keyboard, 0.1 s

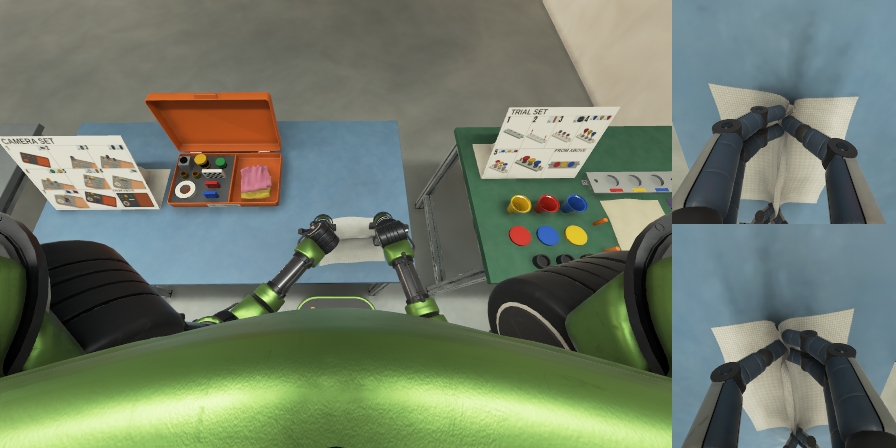R 157 916 306, 0 100 0, 2 0 -100, 0, tips 0 -6 143, 12 7 145, -12 7 145. L -41 916 295, 1 100 -1, -6 1 100, 0, tips 0 6 143, 12 -7 145, -12 -6 145. Base. Head 0 69. Camera 953, 0 93 36, 100 0 0

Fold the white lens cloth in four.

R> a1 r6 i1 L> a1 r6 w1 i1
